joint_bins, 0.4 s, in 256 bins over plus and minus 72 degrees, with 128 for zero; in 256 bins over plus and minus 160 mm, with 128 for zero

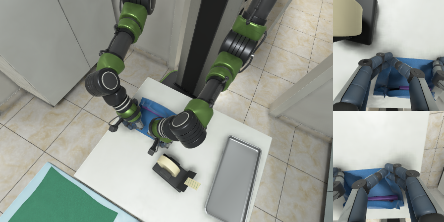R joints -23 31 56 40 -78 100, 596 74 16, 0 2 -100, 13 -99 -2, 0, tips 0 -9 145, 12 0 145, -12 3 146. L joints 6 17 79 41 -93 96, 579 196 16, 0 -2 -100, 15 -99 2, 0, tips 0 9 145, 12 1 146, -12 -4 146. Torso joints 707. Base. Camera 749 303 669, -39 -23 -89, -61 79 7

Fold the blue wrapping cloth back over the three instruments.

127 120 143 126 128 129 0 128 128 128 128 128 128 128 128 128 128 122 139 128 130 127 0 128 128 128 128 128 128 128 128 128 128 128 128 128
